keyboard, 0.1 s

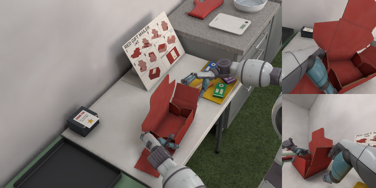R 165 1263 1289, -52 54 -66, -77 -64 9, 66, tips 21 14 153, 30 101 154, 6 101 154. L -6 1299 1021, 43 69 59, 82 -3 -57, 119, tips 23 26 146, 32 -129 152, 8 -129 154. Base. Camera 1338, -6 69 72, 100 8 0

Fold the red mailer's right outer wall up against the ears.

R> a2 r3 i2 q1 j1
